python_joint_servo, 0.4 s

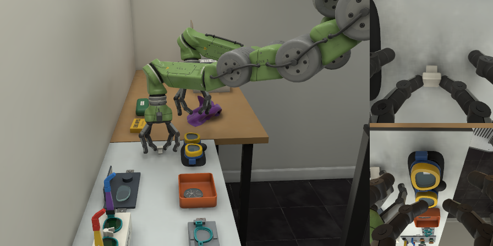R joints 3 -7 78 34 83 -145 -133, 507 -121 122, -12 41 -91, -96 -27 0, 82, tips 18 -49 147, 18 49 147, -18 21 147, -18 -12 146. L joints -25 48 15 22 29 -113 -100, 603 -5 29, -6 20 -98, 96 29 0, 82, tips 18 49 147, 18 -49 147, -18 -16 149, -18 17 149. Torso joints 812. Base. Camera 308 971 568, 19 -89 -40, -98 -20 -2
right.servo_j([0.055, -0.128, 1.357, 0.600, 1.450, -2.528, -2.325])
right.gripper.move(0.082)
right.move_thumb(0.018, -0.049, 0.147)
right.move_index(0.018, 0.049, 0.147)
right.move_middle(-0.018, 0.021, 0.147)
right.move_ring(-0.018, -0.012, 0.146)
left.servo_j([-0.439, 0.831, 0.266, 0.385, 0.498, -1.979, -1.751])
left.gripper.move(0.082)
left.move_thumb(0.018, 0.049, 0.147)
left.move_index(0.018, -0.049, 0.147)
left.move_middle(-0.018, -0.016, 0.149)
left.move_ring(-0.018, 0.017, 0.149)
torso.move(0.812)
base.move(0.000, 0.000, 0.000)

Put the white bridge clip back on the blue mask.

right.servo_j([0.055, -0.133, 1.362, 0.602, 1.451, -2.529, -2.323])
right.move_middle(-0.018, 0.020, 0.146)
right.move_ring(-0.018, -0.012, 0.145)
left.servo_j([-0.425, 0.513, 0.717, 0.495, 0.719, -2.263, -1.621])
left.move_thumb(0.018, 0.049, 0.146)
left.move_index(0.018, -0.049, 0.146)
left.move_middle(-0.018, -0.002, 0.144)
left.move_ring(-0.018, 0.004, 0.145)
